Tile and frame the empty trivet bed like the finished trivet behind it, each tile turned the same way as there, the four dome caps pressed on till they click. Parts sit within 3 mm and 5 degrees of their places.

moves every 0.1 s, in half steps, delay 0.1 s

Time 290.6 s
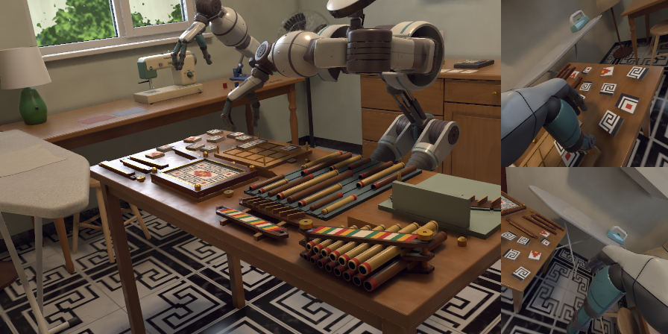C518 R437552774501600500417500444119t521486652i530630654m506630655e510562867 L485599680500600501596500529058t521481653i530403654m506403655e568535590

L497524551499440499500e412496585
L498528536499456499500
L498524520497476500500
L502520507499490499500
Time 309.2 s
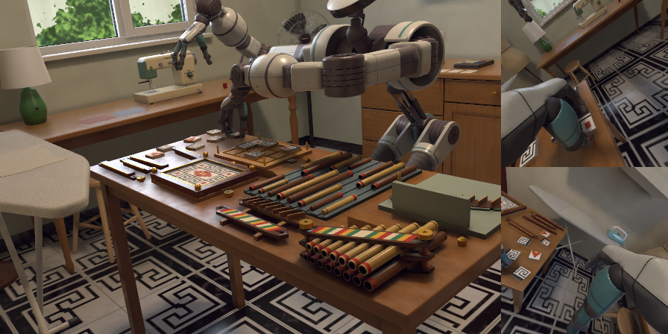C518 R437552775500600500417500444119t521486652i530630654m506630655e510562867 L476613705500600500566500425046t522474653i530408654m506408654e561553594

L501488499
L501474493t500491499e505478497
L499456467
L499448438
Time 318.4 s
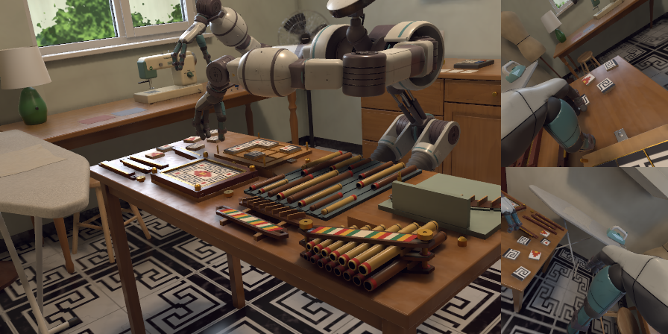C518 R437552775501600500417500444119t521486652i530630654m506630655e510562867 L454602665501600500574499432057t521481653i530403655m505403655e568551588

L424510577500486503500e430492564
L442516556500488503500e448498550
L465518533e471504530
L485516514500496503500
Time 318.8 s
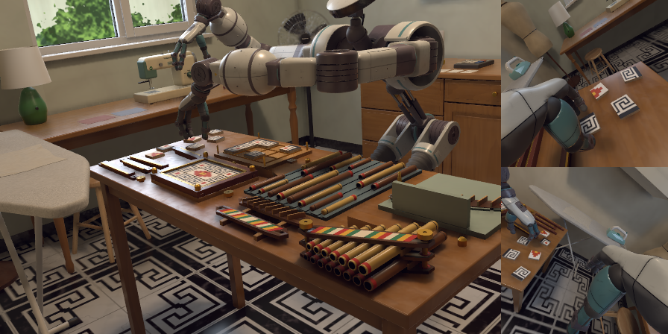C518 R437552775501600500417500444119t521486652i530630654m506630655e510562867 L441605677501600500579499438057t521481653i530403655m505403655e557550598

hold
L500502500
hold
hold
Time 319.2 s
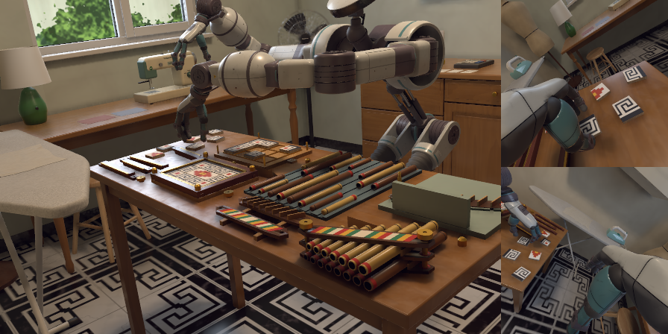C518 R437552774500600500417500444119t521486652i530630654m506630655e510562866 L440606677500600500579500439057t521481653i530403655m505403655e555550599

L500506500500502500500
L500514500
L500522500500502500500
L499528501500502500500
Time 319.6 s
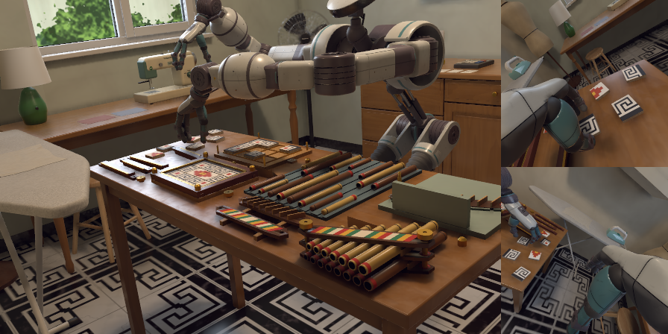C518 R437552775500600500417500444119t521486652i530630654m506630655e511562867 L440608678500600500579500438057t521481653i530403655m505403655e555552600

L499528501
L500522500
hold
L500502500
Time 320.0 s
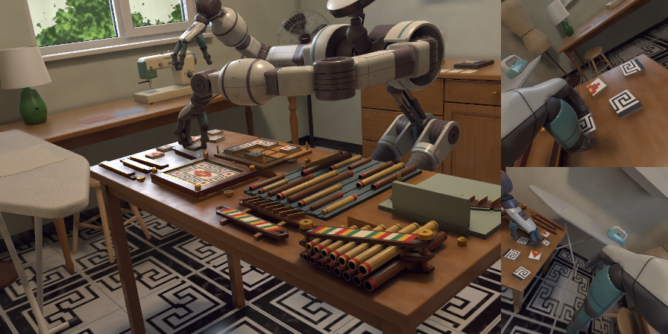C518 R437552775501600500417500444119t521486652i530630654m506630655e510562867 L440613678500600500578500438057t521481653i530403655m505403655e555555600

L500502500
hold
Lt500499500m500501500
Lt500495500i500504500m500504500
Lt500492500i500507500m500508500
Lt500489500i500510500m500510500
Lt500495500i500505500m500506500
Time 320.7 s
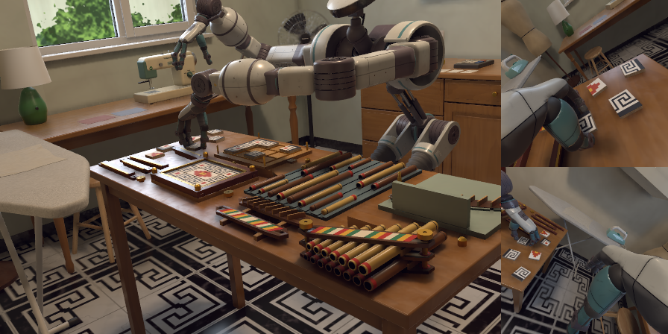C518 R437552775500600500417500444119t521486652i530630654m506630655e510562867 L440613678500600500578500438048t521477654i530408655m505409655e555555600

Lt500498499i500501500m500501499
Lt501494499i500502500m500501499
Lt501489498i500504499m501502499
Lt501488498i500505499m501503499
Lt501488498i500507499m500505499
L500494500
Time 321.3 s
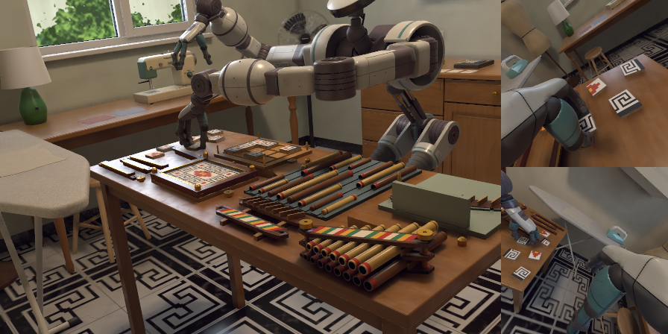C518 R437552775500600500417500444119t521486652i530630654m506630655e510562867 L440613678500600500578500438046t521476653i530410655m506409655e555555599

L500482500e500484500
L508460491500492500500e512464489
L520440478500480500500
L541438456500462500500
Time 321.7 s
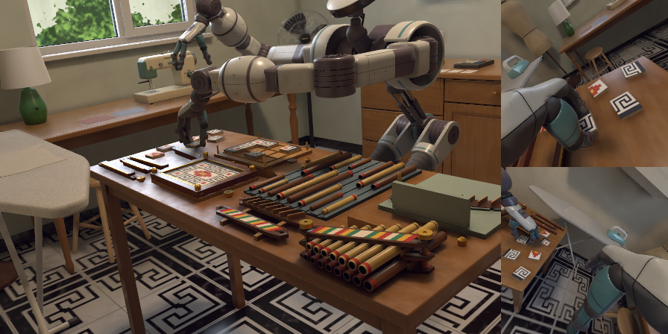C518 R436552775501600500417500444119t521486652i530630654m506630655e511562867 L441609677500600500580500439045t522476653i530410655m505410655e556552599

L563452435500444500500
L575470422500432500500e579438441
L574486419500430500500e578446448
L574496419501428499500e568460459
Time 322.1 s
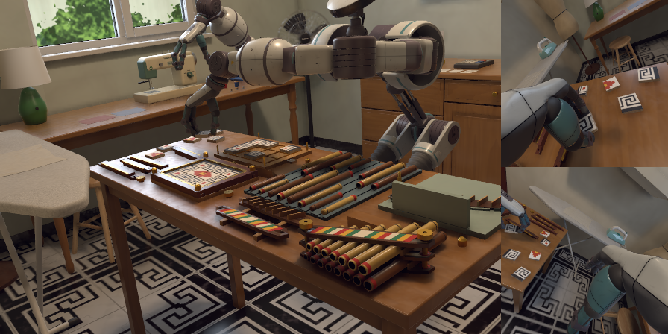C518 R437552774501600500417500444119t521486652i530630654m506630655e510563867 L453599665500600500596500473045t522476653i530410655m505410655e569539588

L574498419501428499500e563468465
L576504420499428499500e558478468
L576506420499428499500e549484474
L569512425499432499500e538490481
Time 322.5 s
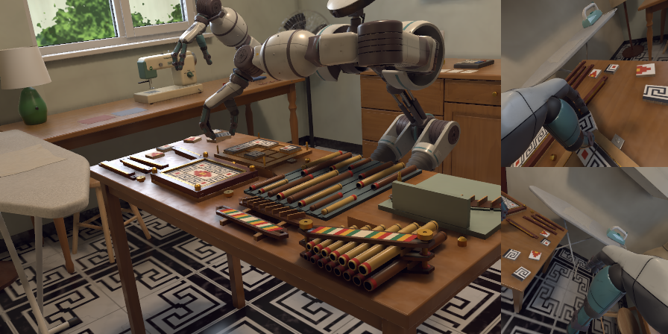C518 R437552775501600500417500444119t521486652i530630654m506630655e511563867 L471598646499600501595501531045t522476653i530410655m505410655e587532579

L561518434499440499500e529496485
L545526452498458496500e515502492
L524526473498476496500
L509522490498490496500
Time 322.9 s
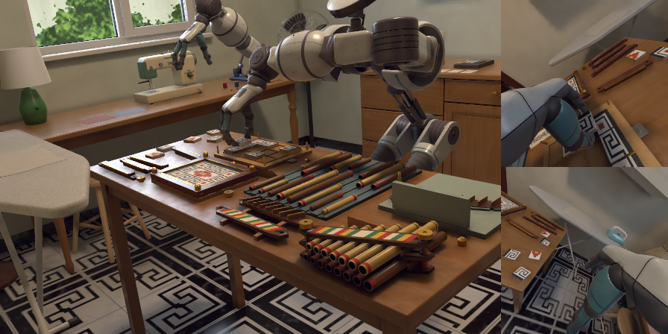C518 R437552775500600500417500444119t521486652i530630654m506630655e510563866 L482601635499600501578501563045t522476653i530410655m505410655e592532576

hold
hold
hold
L500504500500504500500
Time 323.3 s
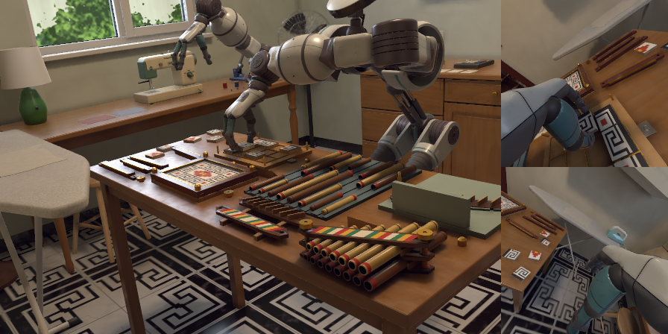C518 R437552775501600500417500444119t521486652i530630654m506630655e510562866 L484604633500600500575500566045t522476653i530410655m505410655e591533576

L499510499500508500500
L499516499t499489499
L500518500500504500500
L500516500
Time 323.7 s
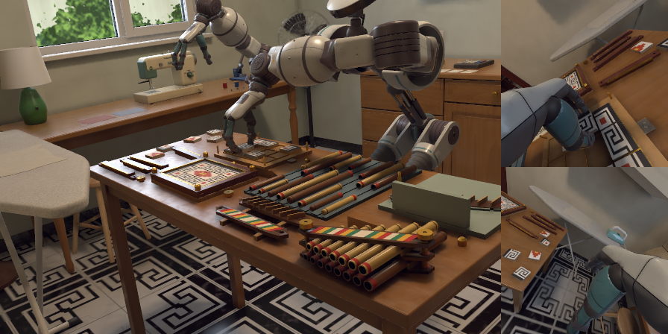C518 R437552775500600500417500444119t521486652i530630654m506630655e510563866 L483606633500600500577500563045t521476653i530410655m505410655e592534576

L500514500
L500512500
L500508500
hold
